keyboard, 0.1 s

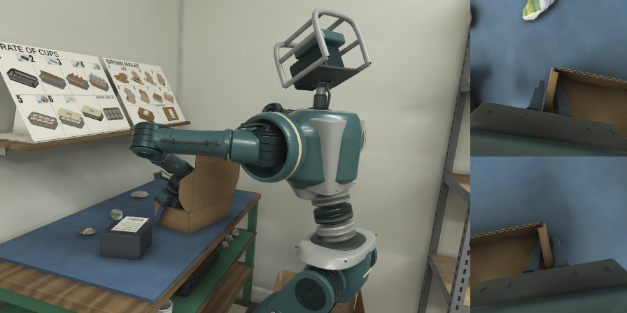R -103 479 1388, -29 91 31, 55 -11 83, 18. L -245 476 1183, -40 90 16, 57 11 82, 18. Base. Camera 518, 1 19 98, 100 -6 0

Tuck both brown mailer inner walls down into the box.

R> f1 L> x1
